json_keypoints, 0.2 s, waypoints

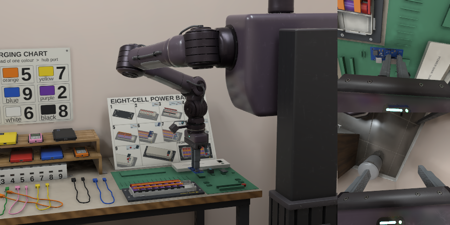R 559 -333 173, 0 1 -100, 90 43 0, 110. L 442 123 56, 1 0 -100, 100 6 1, 12. Base. Camera -1245 680 576, 95 -26 -18, -27 -96 -1
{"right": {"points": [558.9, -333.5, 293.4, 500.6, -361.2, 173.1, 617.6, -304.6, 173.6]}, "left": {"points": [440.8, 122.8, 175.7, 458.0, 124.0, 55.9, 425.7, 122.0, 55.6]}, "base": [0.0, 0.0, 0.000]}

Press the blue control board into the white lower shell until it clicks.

{"right": {"points": [558.8, -332.9, 293.6, 500.5, -360.8, 173.4, 617.6, -304.2, 173.8]}, "left": {"points": [402.5, 150.2, 175.1, 412.2, 151.0, 55.1, 392.3, 150.3, 55.1]}}
